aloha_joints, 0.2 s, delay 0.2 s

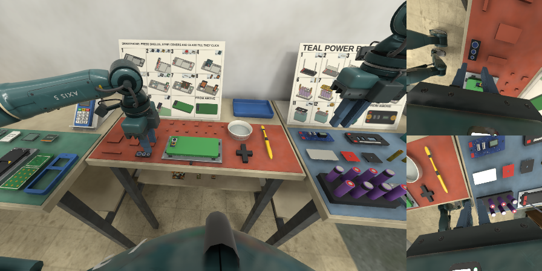R joints 104 60 -82 101 -79 108 -137, 434 -308 162, -1 0 -100, 0 -100 0, 15. L joints 91 50 -86 112 -88 94 -28, 424 197 52, 1 -1 -100, 100 -1 1, 33. Torso joints 310. Base. Camera 112 7 391, 73 6 -68, 8 -100 0
[1.590, 0.870, -1.503, 1.952, -1.533, 1.633, -0.493, 0.30, 1.812, 1.055, -1.439, 1.769, -1.371, 1.882, -2.387, 0.14, 0.310, 0.000, 0.000, 0.000]

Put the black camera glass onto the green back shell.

[1.561, 0.968, -1.508, 1.988, -1.556, 1.618, -0.557, 0.30, 1.812, 1.056, -1.439, 1.769, -1.371, 1.882, -2.386, 0.14, 0.310, 0.000, 0.000, 0.000]
